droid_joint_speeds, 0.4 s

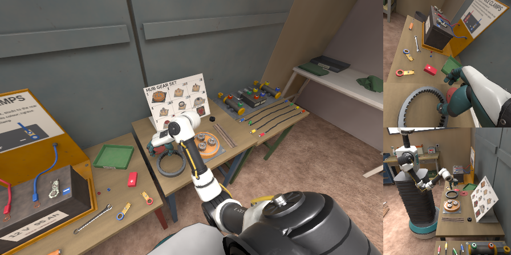R joints 20 5 116 40 -103 -39, 469 -146 93, 3 6 -100, 52 85 7, 55, tips 15 12 125, 24 82 126, 6 82 125, -10 40 66, -22 39 59. Torso joints 292. Base. Camera 99 -47 648, 57 -39 -72, -53 -85 4

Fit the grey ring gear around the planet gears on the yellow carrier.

[0.04, -0.16, -0.31, -0.01, -0.02, -0.47, 0.43, 0.000, 0.000, 0.000, 0.000, 0.000, 0.000, 0.000, 0.000, 0.000, 0.000, 0.000, 0.000, 0.000, 0.000, 0.000, 0.000, 0.000, 0.000, 0.000]
